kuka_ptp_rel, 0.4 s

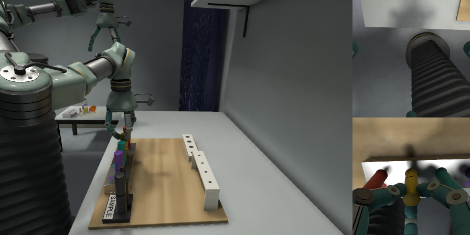R joints 5 65 -7 124 113 -128 -127, 332 -419 113, 1 -1 -100, -90 -44 0, 15, tips 0 -15 145, 13 9 145, -14 8 145. L joints 106 10 -85 92 -114 119 -46, 451 -24 361, 0 0 -100, 0 -100 0, 142, tips 0 82 147, 71 -41 147, -71 -41 147. Torso joints 481. Base. Camera 76 -1011 400, 58 74 -33, 79 -61 4

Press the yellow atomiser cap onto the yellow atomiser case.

R: PTP_REL {A1 -0.47, A2 -1.24, A3 0.05, A4 -0.99, A5 -1.51, A6 0.14, A7 -1.20}
R: GRIP(32.3)
R: SET_thumb({thumb_x 0.0, thumb_y 6.1, thumb_z -6.1})
R: SET_index({index_x -5.0, index_y -3.0, index_z -9.1})
R: SET_middle({middle_x 5.2, middle_y -4.0, middle_z -9.2})
L: PTP_REL {A1 0.01, A2 -0.24, A3 -0.13, A4 -0.48, A5 0.01, A6 0.00, A7 -0.26}
